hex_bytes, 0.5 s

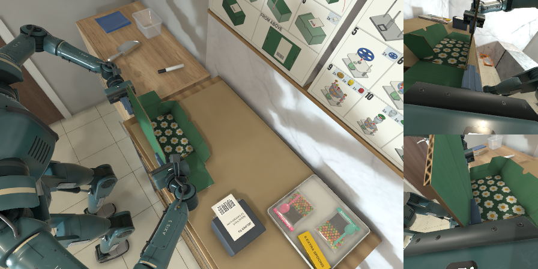R -127 734 368, -48 37 79, 86 1 51, 3. L -265 761 578, 50 21 -84, -86 2 -51, 0. Base. Camera 815, 2 85 53, 100 -2 0

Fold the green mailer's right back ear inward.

8058058028067F9800FFF83773B8E280B8047FF97D800800800
